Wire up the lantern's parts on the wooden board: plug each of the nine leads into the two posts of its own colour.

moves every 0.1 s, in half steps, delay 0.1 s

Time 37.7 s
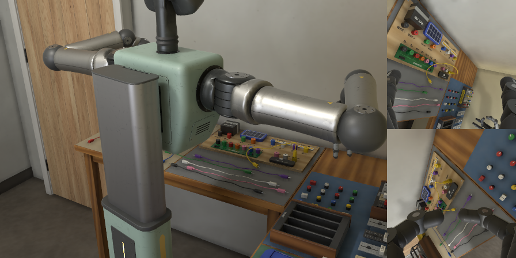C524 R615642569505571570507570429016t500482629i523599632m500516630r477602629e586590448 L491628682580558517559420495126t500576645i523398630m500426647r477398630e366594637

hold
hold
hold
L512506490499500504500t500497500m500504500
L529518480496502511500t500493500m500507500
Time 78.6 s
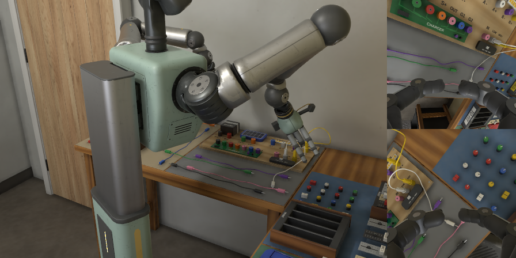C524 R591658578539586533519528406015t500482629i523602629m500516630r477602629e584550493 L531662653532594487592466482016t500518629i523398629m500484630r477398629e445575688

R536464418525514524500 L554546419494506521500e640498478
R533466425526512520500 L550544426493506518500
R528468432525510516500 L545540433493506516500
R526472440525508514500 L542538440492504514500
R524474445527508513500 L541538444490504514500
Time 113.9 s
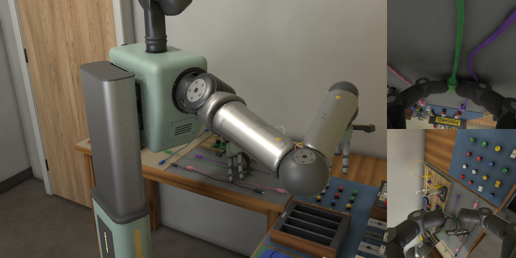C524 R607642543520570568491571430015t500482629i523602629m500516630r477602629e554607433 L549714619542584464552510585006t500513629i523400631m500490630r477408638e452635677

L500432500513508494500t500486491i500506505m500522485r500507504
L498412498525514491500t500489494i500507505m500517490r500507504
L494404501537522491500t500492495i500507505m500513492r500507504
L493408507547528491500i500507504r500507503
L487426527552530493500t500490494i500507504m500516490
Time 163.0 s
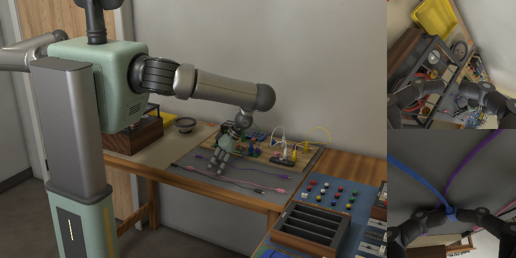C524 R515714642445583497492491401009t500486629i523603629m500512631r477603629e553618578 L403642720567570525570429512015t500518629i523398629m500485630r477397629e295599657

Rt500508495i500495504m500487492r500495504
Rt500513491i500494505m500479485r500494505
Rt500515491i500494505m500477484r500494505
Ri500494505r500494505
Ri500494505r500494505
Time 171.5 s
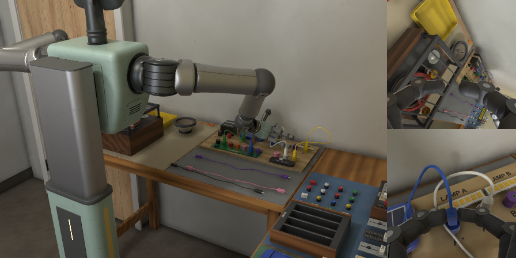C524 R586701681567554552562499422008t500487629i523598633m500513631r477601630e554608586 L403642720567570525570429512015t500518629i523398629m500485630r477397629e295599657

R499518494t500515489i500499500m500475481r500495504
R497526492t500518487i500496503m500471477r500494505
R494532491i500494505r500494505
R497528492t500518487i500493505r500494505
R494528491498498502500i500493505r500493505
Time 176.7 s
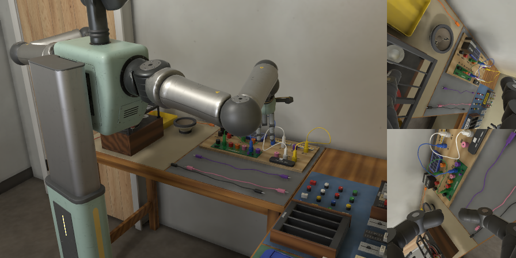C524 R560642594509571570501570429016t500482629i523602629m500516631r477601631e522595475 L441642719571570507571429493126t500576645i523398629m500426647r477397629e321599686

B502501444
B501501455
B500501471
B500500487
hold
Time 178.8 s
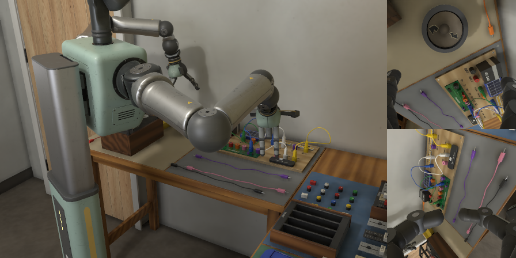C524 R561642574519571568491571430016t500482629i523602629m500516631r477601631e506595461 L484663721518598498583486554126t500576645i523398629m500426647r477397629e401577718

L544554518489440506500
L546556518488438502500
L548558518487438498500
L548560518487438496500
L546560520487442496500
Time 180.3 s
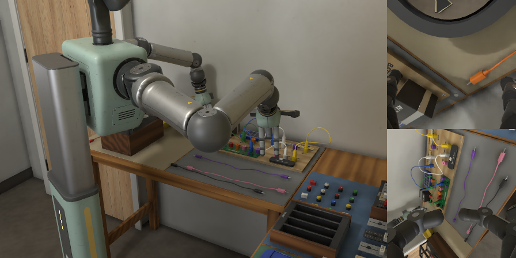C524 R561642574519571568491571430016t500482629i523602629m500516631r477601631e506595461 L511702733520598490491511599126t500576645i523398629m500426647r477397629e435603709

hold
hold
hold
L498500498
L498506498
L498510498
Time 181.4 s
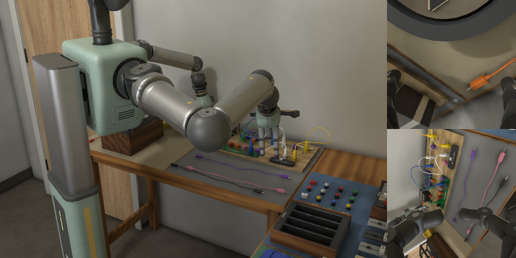C524 R561642574519571568491571430016t500482629i523602629m500516631r477601631e506595461 L512706733520598491491511599126t500576645i523398629m500426647r477397629e437606707

L498510498
L500510498
L500510498
L500510498
L498508498
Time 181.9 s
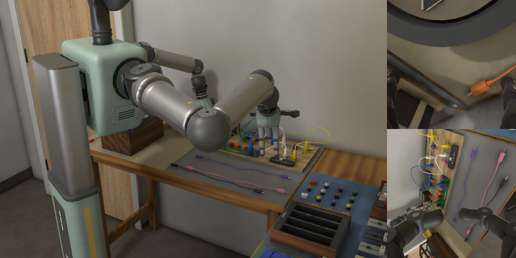C524 R561642574519571568491571430016t500482629i523602629m500516631r477601631e506595461 L513709733519598491491511599126t500576645i523398629m500426647r477397629e438608706

L496498499
Lt500499501
hold
L498498500
hold
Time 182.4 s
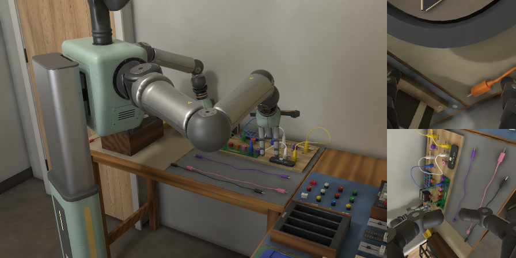C524 R561642574519571568491571430016t500482629i523602629m500516631r477601631e506595461 L512709733519598491491511599126t500576645i523398629m500426647r477397629e438607706

hold
L492498491498498498500
L489498482
L481498473
L477498464
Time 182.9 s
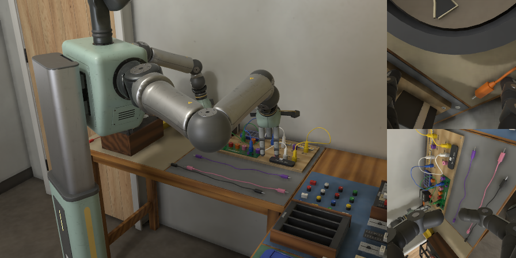C524 R561642574519571568491571430016t500482629i523602629m500516631r477601631e506595461 L511709730520597490490512599126t500576645i523398629m500426647r477397629e433607709

L474498460t500499500
L474498460
L478498467
L486496478t500501500
L492492489
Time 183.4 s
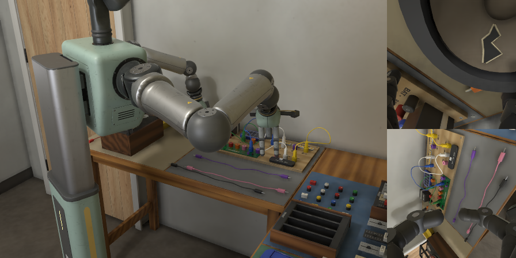C524 R561642574519570568491571430016t500482629i523602629m500516631r477601631e506595461 L505709721520597490490512599126t500575645i523398629m500426647r477397629e424607713

L497484496
L498468502502500502500
L499458506503500504500
L501468506503498504500
hold
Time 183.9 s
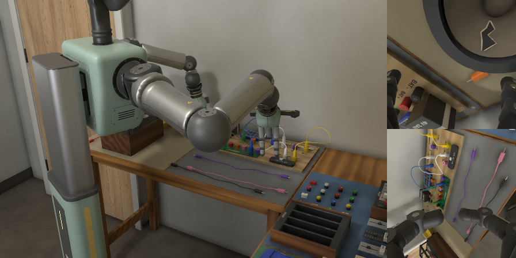C524 R561642574519570568491571430016t500482629i523602629m500516631r477601631e506595461 L505702721518598492490510599126t500576645i523398629m500426647r477397629e424603714

L498498500500500500500
hold
L498496502t500498500m500502500
L505488517503498504500t500494500m500506500
L512480534505496507500t500491500m500509500
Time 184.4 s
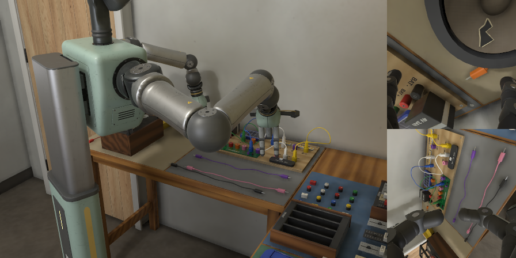C524 R561642574519571568491571430016t500482629i523602629m500516631r477601631e506595461 L506701723517598493489509599126t500573646i523398629m500428647r477397629e426602713

L518486543505496503500t500490499m500510499
L516502544503496495500t500490499m500510499
L512510543502496491500t500492499m500510499
L508512535500498488500t500493500m500510500
L505512526500498488500t500494500m500510500
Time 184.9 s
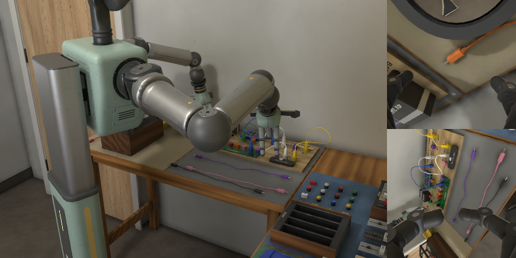C524 R561642574519571568491571430016t500482629i523602629m500516631r477601631e506595461 L511701734521598495486508599098t500560645i523398629m500445646r477397629e431603711

L503512516501498492500t500493500m500511500
L501510508t500493500m500512496
L500510500500500498500t500492499m500512491
Lt500492499m500511487
Lt500491498m500510488
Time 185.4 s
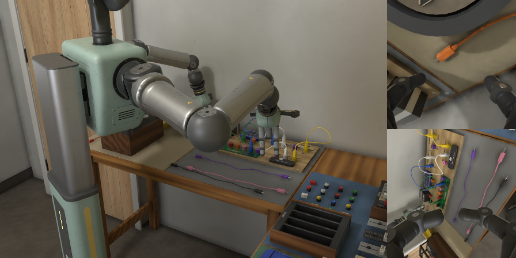C524 R561642574519571568491571430016t500482629i523602629m500516631r477601631e506595461 L512704736525597495486508599069t500551645i523398629m500464638r477397629e430606711

Lt500491495m500510493
Lt500490492m500510497
Lt500490488m500510499
Lt500490488m500506499
Lt500491492m500506500
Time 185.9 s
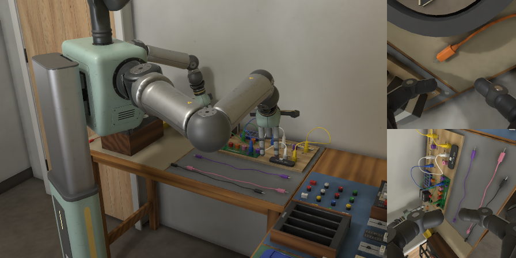C524 R561642574519571568491571430016t500482629i523602629m500516631r477601631e506595461 L512704736525597495485508599040t500535633i523398629m500478631r477397629e430605711

Lt500492496m500504500
Lt500493499
Lt500494500
Lt500493501
Lt500495500
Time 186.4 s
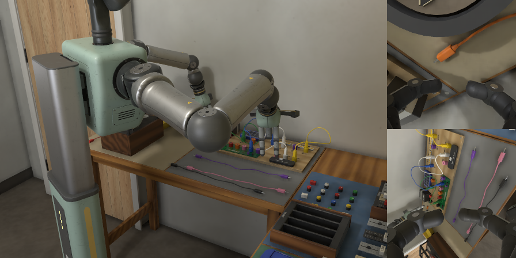C524 R561642574519571568491571430016t500482629i523602629m500516631r477601631e506595461 L512704736525597495485508599026t500525629i523398629m500481631r477397629e430605711

Lt500496500
Lt500500499i500500501m500503499r500501501
Lt500501500m500500499r500500501
Lt500499500m500499500
Lt500498500m500499500
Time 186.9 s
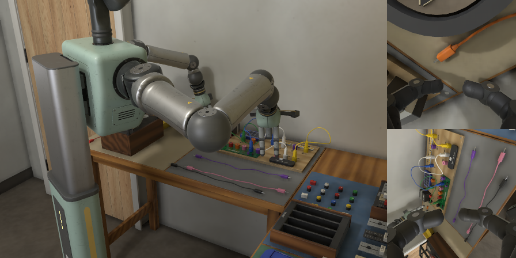C524 R561642574519571568491571430016t500482629i523602629m500516631r477601631e506595461 L512704736525597495485508599023t500522629i523398630m500482630r477397629e430605711

Li500499499
Li500498498r500499499
Lt500502500m500497500r500498498
Lt500505500m500494500
Lt500509500m500491500
Lt500511501m500489500
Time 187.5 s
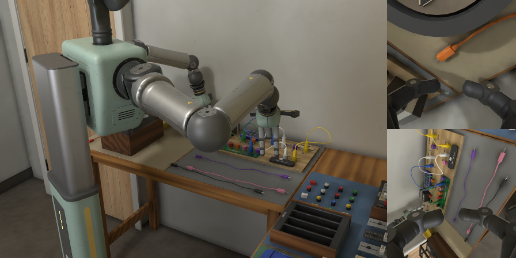C524 R561642574519571568491571430016t500482629i523602629m500516631r477601631e506595461 L512704736525597495485508599031t500525629i523399631m500477630r477399631e430605711

Lt500512504m500488504
Lt500512509m500488509
Lt500512512m500488513
Lt500512512m500490511
Lt500512508m500490507
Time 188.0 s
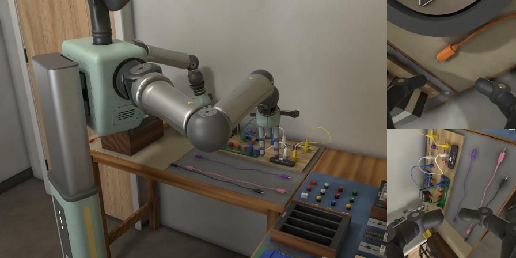C524 R561642574519571568491571430016t500482629i523602629m500516631r477601631e506595461 L512704736525597495485508599067t500542641i523399631m500457643r477399631e430605711

Lt500512504m500490503
Lt500501499i500498498m500507495r500498498
Lt500503500m500513489
Lt500497500m500513489
Lt500495501m500509490
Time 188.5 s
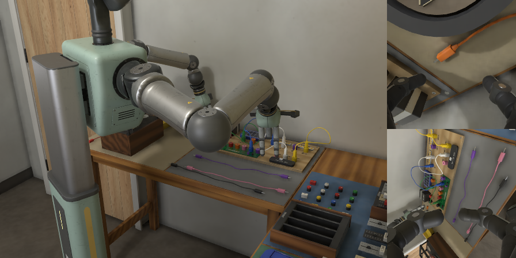C524 R561642574519571568491571430016t500482629i523602629m500516631r477601631e506595461 L512704736525597495485508599070t500552645i523400631m500464637r477400631e430605711

Lt500490496m500508494
Lt500488491m500510497
Lt500490489m500510499
Lt500491487m500506499
Lt500492491m500506500
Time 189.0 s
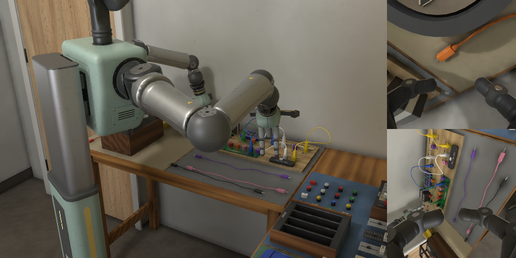C524 R561642574519571568491571430016t500482629i523602629m500516631r477601631e506595461 L512704736525597495485508599042t500536634i523400631m500477631r477400631e430605711

Lt500492495m500505500
Lt500493498
Lt500493500
Lt500493501
hold
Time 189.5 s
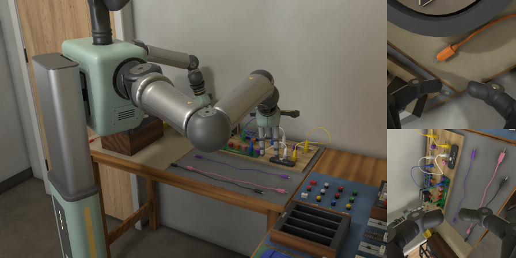C524 R561642574519571568491571430016t500482629i523602629m500516631r477601631e506595461 L512704736525597495485508599026t500526629i523400631m500482631r477400631e430605711

Lt500496500
Lt500500499m500501499
Lt500498498i500499499m500506497r500499499
Lt500498500i500498498m500499500r500498498
Li500497497m500498501r500497497
hold
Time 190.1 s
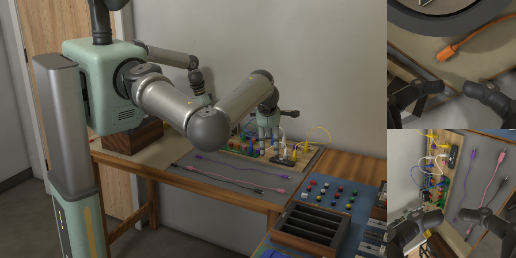C524 R561642574519571568491571430016t500482629i523602629m500516631r477601631e506595461 L512704736525597495485508599020t500522629i523400632m500484630r477401632e430605711

Lt500499500
Li500496496
Lr500496496
Li500497497
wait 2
L495508493501514506500i500497498
L494518487500526512500
L495522485501530516500i500497497
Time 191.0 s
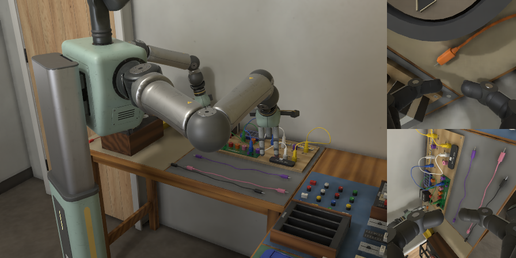C524 R561642574519571568491571430016t500482629i523602629m500516631r477601631e506595461 L511706735520598493495508600021t500521629i523399631m500482631r477400632e435606708

L493522483501528516500
L492522481501530514500i500499499
L491520485501528514500
L494510491502516510500
hold
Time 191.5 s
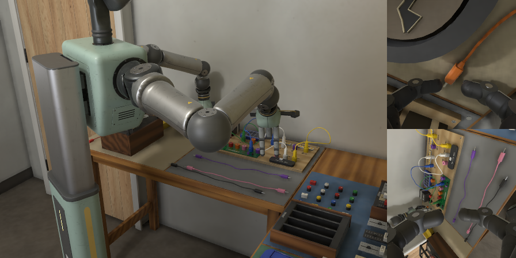C524 R561642574519571568491571430016t500482629i523602629m500516631r477601631e506595461 L510711731505599491518508598021t500521629i523397629m500482631r477400632e450609697

L494498499500500500500
L494498499
hold
L498502498
L498508498
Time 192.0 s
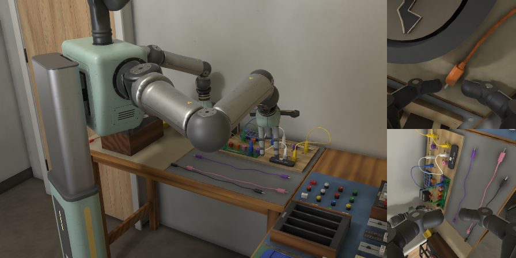C524 R561642574519570568491571430016t500482629i523602629m500516631r477601631e506595461 L510711732505599491518508598021t500521629i523397629m500482631r477400632e450609697

L496510499
L494508499
L494510499
L494512499
L496510499
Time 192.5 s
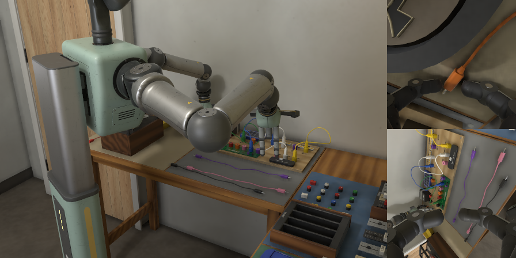C524 R561642574519571568491571430016t500482629i523602629m500516631r477601631e506595461 L510715732505599491518508598021t500520629i523397629m500482631r477400632e452612695

L496498499
L495496497
hold
hold
hold
Lt500500501
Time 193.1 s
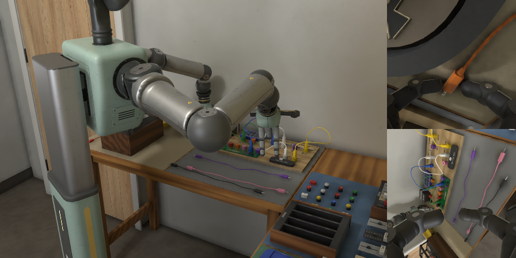C524 R561642574519571568491571430016t500482629i523602629m500516631r477601631e506595461 L510715732505599491518508598021t500520629i523397629m500482631r477400632e452612695

Lm500501500r500497497
L494498499t500496500m500504500
L492498501t500495500m500505500
L492500501m500505500r500497497
Lt500496500m500505500
L495500497t500501500m500501499
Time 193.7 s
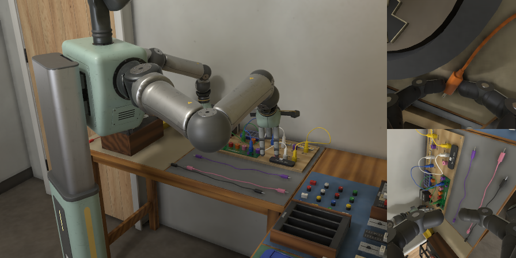C524 R561642574519570568491571430016t500482629i523602629m500516631r477601631e506595461 L509715732505599491518508598012t500516629i523397629m500486631r477401632e451612695

Lt500496497i500503503m500510494r500498498
Lt500490493i500506505m500518487r500501501
Lt500486491i500506505m500522485r500504503
L496498499i500506505m500518488r500506504
Lt500486493i500506505m500520488r500506504
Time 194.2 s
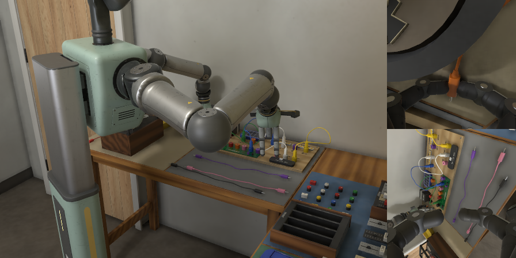C524 R561642574519571568491571430016t500482629i523602629m500516631r477601631e506595461 L509715732505599491518508598007t500514627i523403634m500490628r477406636e451612695

Li500506505r500507504
Lt500487492i500507505r500507504
Li500504503m500521486r500507504
Li500503502r500507504
Lr500507504
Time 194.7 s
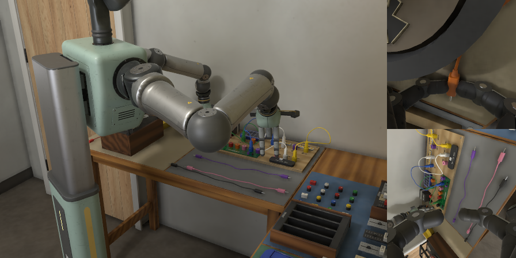C524 R561642574519570568491571430016t500482629i523602629m500516631r477601631e506595461 L509715732505599491518508598006t500514628i523409639m500490629r477415642e451612695

L494500499
hold
hold
L500484498
L505462495
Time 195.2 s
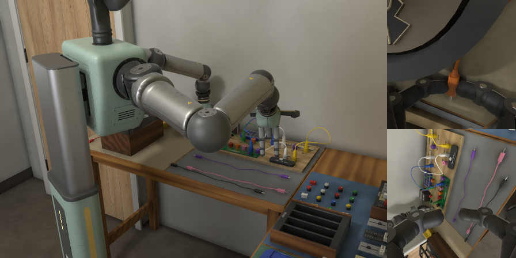C524 R561642574519571568491571430016t500482629i523602629m500516631r477601631e506595461 L509714732505599490518509598006t500514628i523410639m500490629r477418644e451611696

L503430495t500487491i500502501r500503501
L497404496500500498500
L488388502497502494500i500502501r500502501
L479388506497502492500i500503502
L470388514496502491500
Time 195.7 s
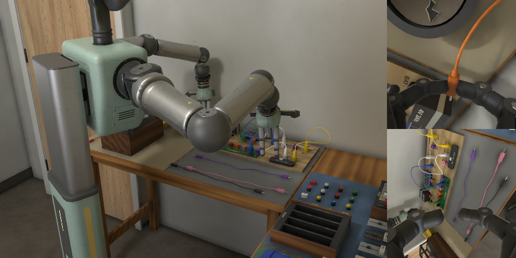C524 R561642574519570568491571430016t500482629i523602629m500516631r477601631e506595461 L509689732509599490519508598006t500514628i523413641m500490629r477422645e439595707

L465392519494502489500
L457398522491502485500e428442529
L450402525491502483500e420444527
L446404528491502481500e420456521
L446406528490504479500e423458514
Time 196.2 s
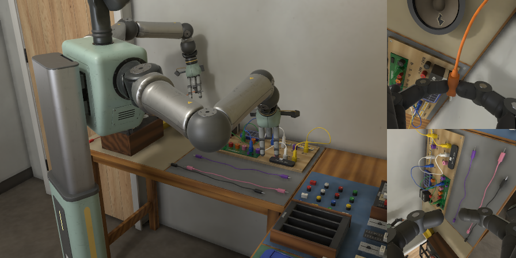C524 R561642574519570568491571430016t500482629i523602629m500516631r477601631e506595461 L498661739522596483522512597006t500514628i523415643m500490629r477422645e416580716

L448406528490504479500e432464508
L452404525490502479500e440464503
L457402522490502479500e447462498
L463398519490504479500e456462494
L468398516490504479500e468464492
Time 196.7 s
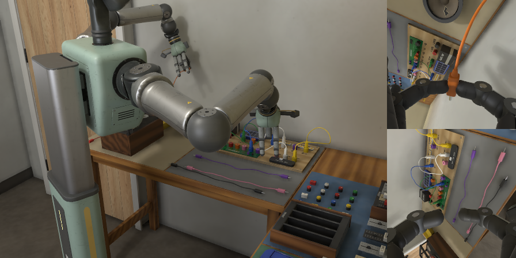C524 R561642574519571568491571430016t500482629i523602629m500516631r477601631e506595461 L486635745540588474527516595006t500514628i523415643m500490629r477422646e398570717

L472396513492502479500e474464491
L475396511492502479500e482466489
L477396508490502479500e489460486
L479392506492502479500e493452483
L478394500493502483500e494452481
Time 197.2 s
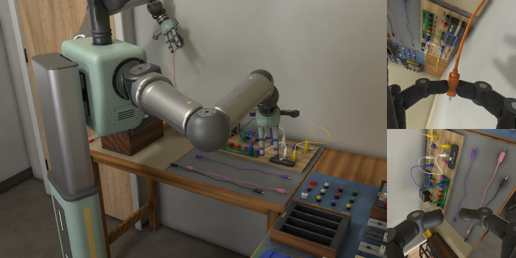C524 R561642574519571568491570430016t500482629i523602629m500516631r477601631e506595461 L480606749556576466532518593006t500514628i523415643m500490629r477422646e391559713

L477408484496502487500e487462484
L479422471496502491500e471474485
L482448469497502494500e467484488
L485470474
L491488485
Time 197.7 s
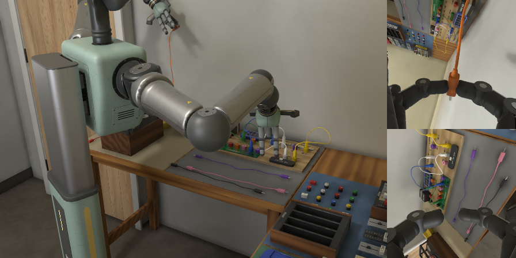C524 R561642574519570568491571430016t500482629i523602629m500516631r477601631e506595461 L475588743561570463535518592006t500514628i523415643m500490629r477422646e384552710

L499496494500500498500
hold
L498500498500500500500
hold
hold
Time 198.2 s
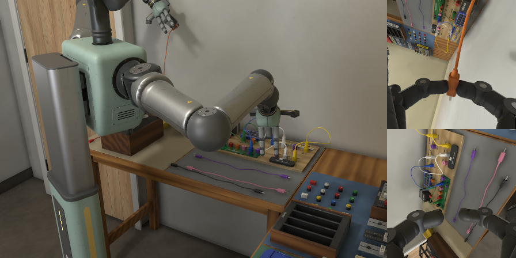C524 R561642574519571568491570430016t500482629i523602629m500516631r477601631e506595462 L475588743561570463535518592006t500514628i523415643m500490629r477422646e383553710

hold
hold
hold
hold
Li500499499m500520487
